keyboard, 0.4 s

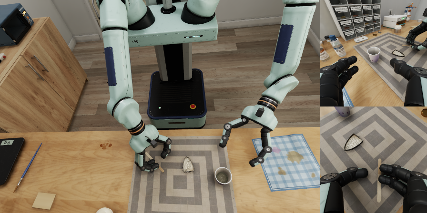R -101 728 251, 31 88 -35, -75 0 -67, 25, tips 0 -25 158, 15 23 160, -15 23 159. L 188 658 248, -58 44 -69, -77 0 64, 89, tips 0 57 177, 15 -55 178, -15 -55 178. Camera 744, -11 81 58, 99 14 0

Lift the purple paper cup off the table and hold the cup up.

R> f4 middle 0 1 2 L> x1
